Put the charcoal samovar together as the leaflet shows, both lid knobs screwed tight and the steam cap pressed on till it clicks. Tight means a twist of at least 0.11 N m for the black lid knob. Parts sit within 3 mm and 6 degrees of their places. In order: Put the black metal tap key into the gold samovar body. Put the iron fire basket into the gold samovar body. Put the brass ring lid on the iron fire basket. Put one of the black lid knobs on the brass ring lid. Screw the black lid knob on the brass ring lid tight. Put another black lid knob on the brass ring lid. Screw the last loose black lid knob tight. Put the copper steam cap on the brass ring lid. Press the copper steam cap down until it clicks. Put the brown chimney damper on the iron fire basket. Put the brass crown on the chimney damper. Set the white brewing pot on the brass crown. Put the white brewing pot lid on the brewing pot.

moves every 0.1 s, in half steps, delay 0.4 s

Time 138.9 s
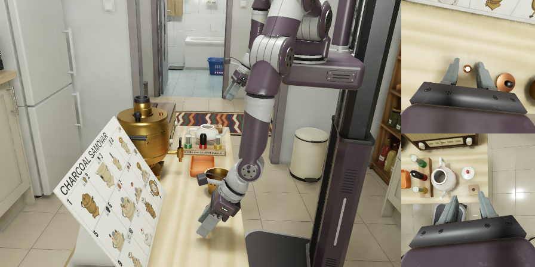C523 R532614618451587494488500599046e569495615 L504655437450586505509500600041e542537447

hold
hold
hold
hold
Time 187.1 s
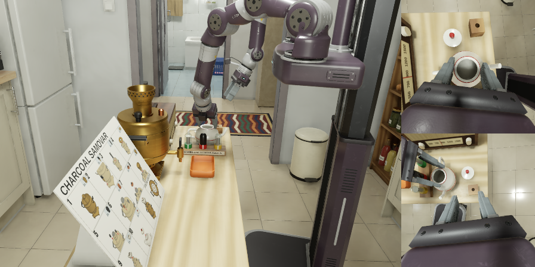C523 R532614619451587494488500599046e569495615 L510639592516584552596500471061e520525545

L501484498
L499466496500498500500
L494436491500488500500
L489412482500478500500
Re502500500 L486394475502470500500e504394483
L485390471502466500500
L484390467500464500500
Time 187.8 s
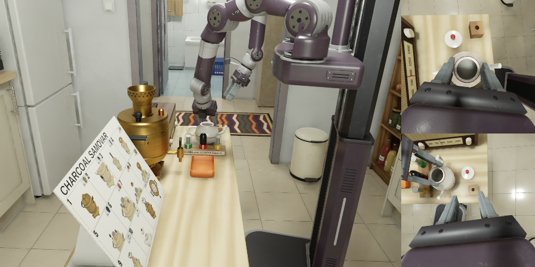C523 R532614619451587494488501599046e569495615 L510632591514584552597500475061e520518544

L484390461500464500500
L487396448500464500500
L488404435500464500500
L490416422500464498500
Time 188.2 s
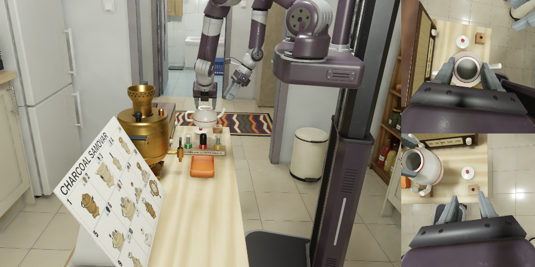C523 R532614619451587494488501599046e569495615 L506610586500584554600500499061e523495539

L491424412500464498500
L486428407500462500500
L480428408500464500500
L473428412500464500500
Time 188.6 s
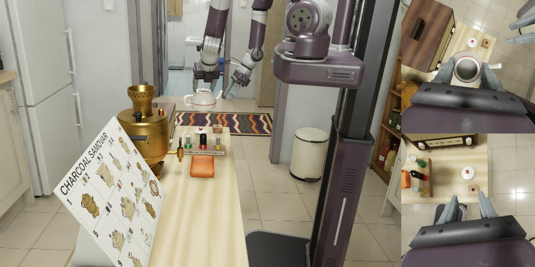C523 R532614619451587494488501599046e569495615 L503588571485584552596500528061e530475528

L463428416500464500500
L454426419500462500500
L446424422500464500500
L438424429500464500500
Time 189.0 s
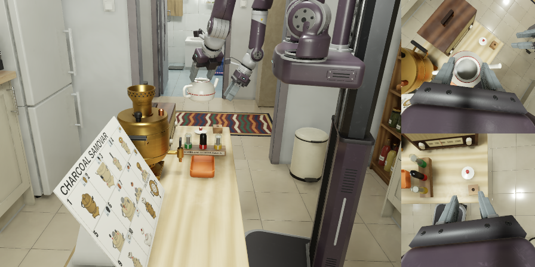C523 R532614619451587494488501599046e569495615 L498575554473584548587500549061e537461514

L433428434498464500500
L426430442499464502500
L425434446500464502500
L426454442500462500500
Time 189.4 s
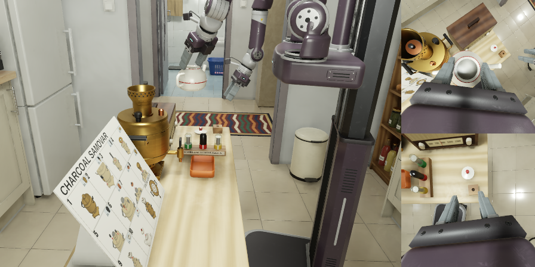C523 R532614619450587494488500599046e569495615 L487559539463584539572499570061e543450505

L426478433500462500500
L436506439500466502500
L453530452499472502500
L470534470499478502500
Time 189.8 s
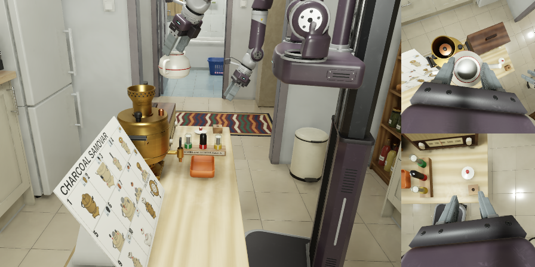C523 R532614619451587494488500599046e569495615 L472548527454584528551499586061e543445501

L484526485500486502500
L492514494500492502500
L498508499500496500500
L500502500
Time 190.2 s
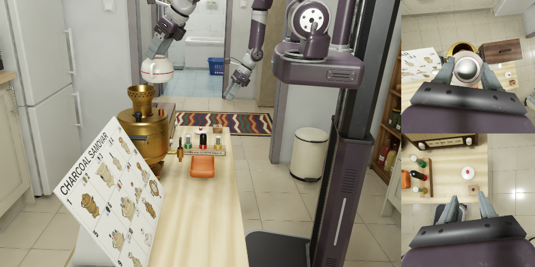C523 R532614619451587494488500599046e569495615 L461553517449584518532500595061e536450500

hold
L501498498
hold
hold
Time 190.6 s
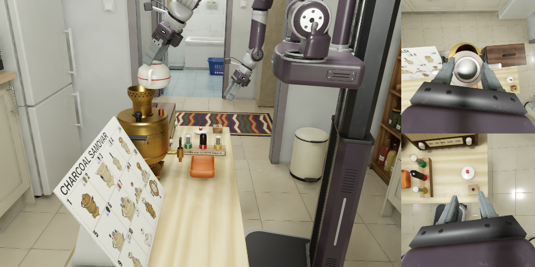C523 R532614619451587494488500599046e569495615 L460555516448584516529500596061e534452501

hold
L502498501
hold
hold
hold
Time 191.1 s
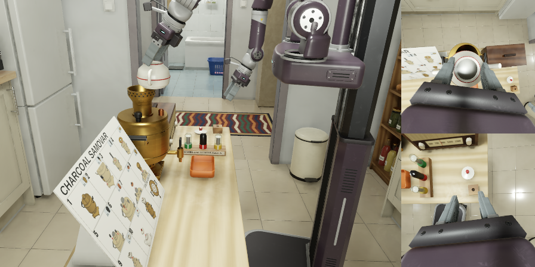C523 R532614619451587494488500599046e569495615 L460555516448584516529500596061e534452500

L504496499
hold
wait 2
L488498503
L475498508
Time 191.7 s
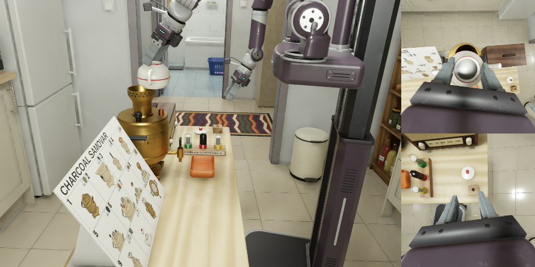C523 R532614619451587494488500599046e569495615 L460555517448584516529500596061e534452501

L464500511
L458500512502500500500
L465500510
L479500505500500498500
